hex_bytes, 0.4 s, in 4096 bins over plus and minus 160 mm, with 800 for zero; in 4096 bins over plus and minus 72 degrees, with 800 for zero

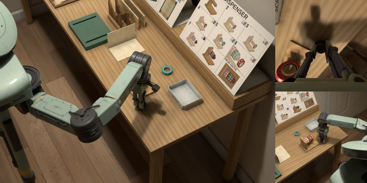R 1 1530 1243, 0 100 1, -50 1 -87, 25. Base. Camera 1571, -1 76 65, 100 1 0

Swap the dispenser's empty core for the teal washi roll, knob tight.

7FE8048927F5801807DF0800800800
